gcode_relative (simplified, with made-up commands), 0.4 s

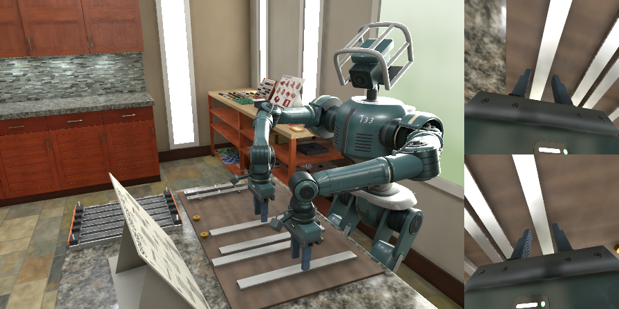R 546 22 963, 0 0 -100, -19 -98 0, 42. L 594 273 962, 0 0 -100, -18 -98 0, 42. Base. Camera 1112 852 1524, -46 -82 -33, -87 50 -3

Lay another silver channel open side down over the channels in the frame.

T1 G91 G1 X-1.6 Y0.3 Z-20.8
T2 G91 G1 X-1.7 Y-0.9 Z-20.2
